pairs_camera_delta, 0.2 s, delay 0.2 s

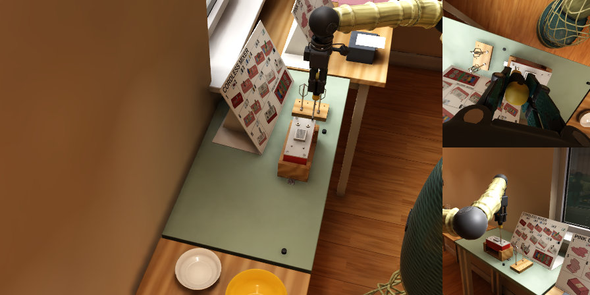R 309 -206 1660, 5 68 73, -28 71 -65, 31. Base. Camera 1393, -4 -67 -74

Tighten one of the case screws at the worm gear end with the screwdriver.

position x=+1 y=-4 z=+7 rotation rx=+0.0 ry=+0.1 rz=+0.1 grip=-9 | base forward=+0 left=+0 turn_left=+0.0
